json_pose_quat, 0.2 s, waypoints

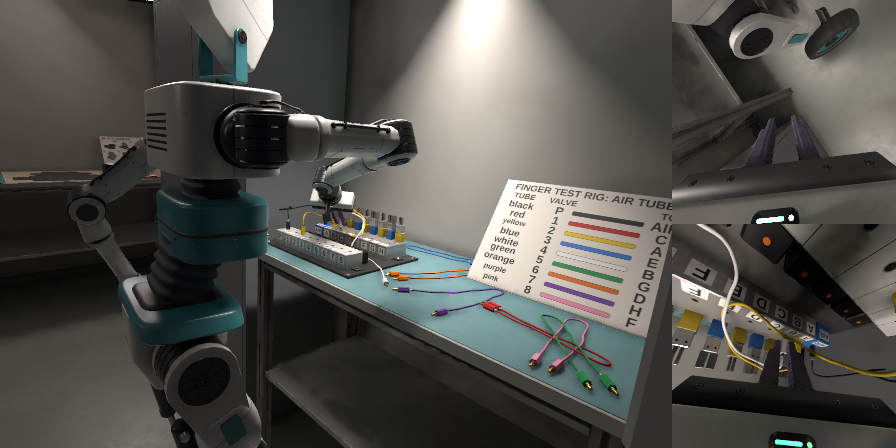R 536 176 933, 62 51 -60, -62 78 1, 12. L 63 372 513, 49 -19 -85, -77 36 -52, 30. Base. Camera -250 -860 1207, 58 78 -21, 81 -59 5
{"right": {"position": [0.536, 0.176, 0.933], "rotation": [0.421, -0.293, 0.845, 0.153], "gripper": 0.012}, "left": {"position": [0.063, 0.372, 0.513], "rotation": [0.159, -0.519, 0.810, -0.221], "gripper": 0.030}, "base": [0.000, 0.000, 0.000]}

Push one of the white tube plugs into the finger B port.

{"right": {"position": [0.536, 0.175, 0.928], "rotation": [0.417, -0.293, 0.847, 0.152], "gripper": 0.000}, "left": {"position": [0.064, 0.372, 0.513]}}
